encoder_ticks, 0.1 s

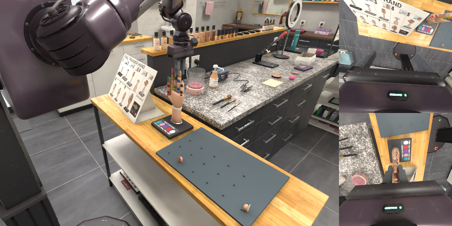R joints 119 2 -130 71 -62 39 -104, 573 -39 1137, 0 0 -100, -99 13 0, 16. L joints 154 40 -136 108 -79 43 143, 442 246 1278, 0 0 -100, 0 -100 0, 110. Torso joints 860. Base. Camera -81 -623 1437, 61 61 -51, 71 -71 1
3404,2072,568,2860,1348,2495,866,16,3798,2504,503,3282,1144,2533,3675,110,860,0,0,2048

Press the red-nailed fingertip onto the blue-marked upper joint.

3392,2069,563,2855,1353,2491,866,0,3797,2502,503,3278,1144,2534,3673,110,859,0,0,2048
